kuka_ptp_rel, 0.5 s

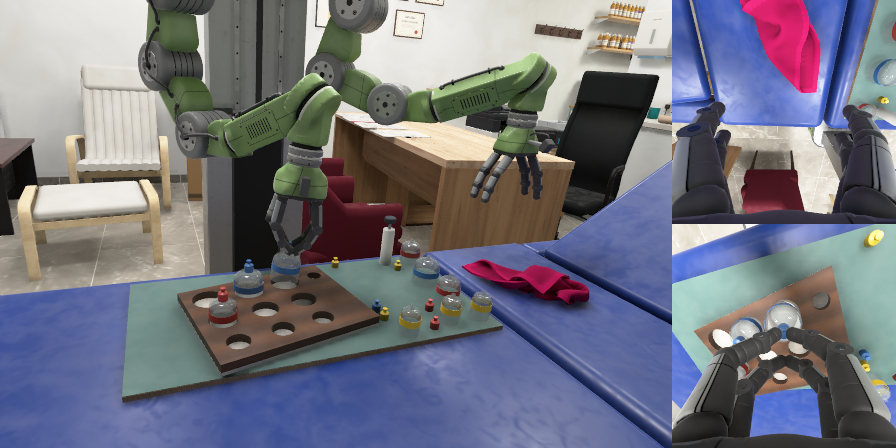R joints -30 -14 45 85 103 160 58, 406 -45 819, 2 -12 -99, 20 97 -11, 3, tips 19 -9 146, 18 10 146, -18 7 146, -18 -4 146. L joints 43 -21 81 53 60 -148 108, 376 469 886, 0 0 -100, 0 -100 0, 126, tips 18 74 147, 18 -74 147, -18 -74 147, -18 74 147. Torso joints 677. Base. Camera 1113 -274 1134, -86 38 -34, 38 92 7

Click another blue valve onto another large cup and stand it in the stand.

R: PTP_REL {A1 -0.62, A2 1.28, A3 -3.33, A4 0.58, A5 3.96, A6 -4.31, A7 4.68}
R: GRIP(0.0)
L: PTP_REL {A1 0.00, A2 0.06, A3 -0.52, A4 0.31, A5 -0.30, A6 0.37, A7 -0.30}
SET_torso({t1 2.2})
